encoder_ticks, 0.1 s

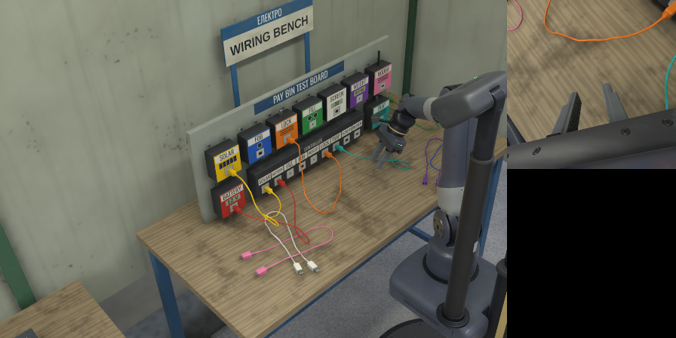R joints 28 17 98 32 70 -107, 433 -73 105, 21 45 -87, 91 -40 2, 34. Torso joints 405. Base. Camera -602 1150 1242, 67 -46 -58, -62 -78 -8
2368,2239,3166,2413,2842,829,34,405,0,0,2048

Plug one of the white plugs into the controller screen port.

2312,2225,3191,2407,2858,780,34,405,0,0,2048
